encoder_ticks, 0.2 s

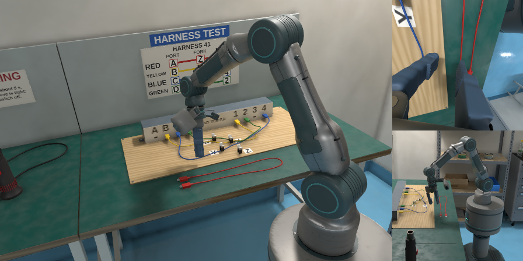R joints -22 24 103 10 65 -55, 455 215 80, -25 7 -97, -92 30 26, 40. Torso joints 35. Base. Camera -435 517 679, 84 -28 -47, -35 -94 -7
1795,2320,3221,2162,2790,1421,40,35,0,0,2048

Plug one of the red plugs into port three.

1727,2335,3214,2163,2787,1396,40,35,0,0,2048
